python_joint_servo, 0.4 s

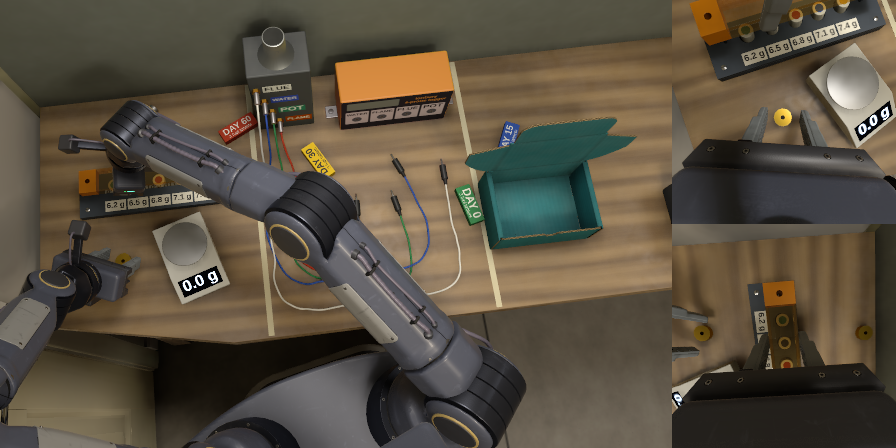R joints -34 75 1 42 -8 56 138, 595 210 903, 15 32 -94, 97 -21 8, 42. L joints 21 25 2 118 18 15 105, 462 260 874, 39 -29 -87, -58 -81 0, 46. Torso joints 501. Base. Camera 109 -14 1965, 26 -9 -96, -32 -95 0
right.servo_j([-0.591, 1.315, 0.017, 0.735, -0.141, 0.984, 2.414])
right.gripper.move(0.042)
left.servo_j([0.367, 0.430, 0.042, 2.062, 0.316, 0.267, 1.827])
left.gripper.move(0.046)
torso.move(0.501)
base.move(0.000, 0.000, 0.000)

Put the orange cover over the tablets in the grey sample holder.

right.servo_j([-0.587, 1.326, 0.015, 0.742, -0.141, 0.965, 2.411])
right.gripper.move(0.035)
